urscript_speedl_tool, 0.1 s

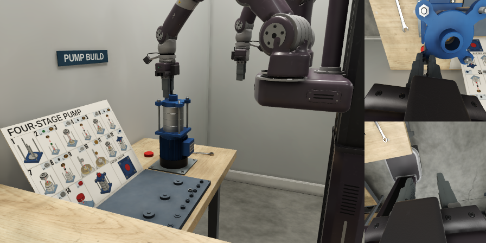R 265 138 1302, -1 100 0, 37 0 93, 44. L -55 184 1112, 1 100 0, -55 0 -83, 12. Base. Camera 1180, 0 26 97, 100 0 0

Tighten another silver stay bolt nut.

speedl(in_tool([0.000, 0.000, 0.000, 0.00, 0.00, 0.00]), a=5) # right
rq_move(135) # right
speedl(in_tool([0.000, 0.000, 0.000, 0.00, 0.00, 0.00]), a=5) # left
rq_move(255) # left
set_base([0.000, 0.000, 0.00])
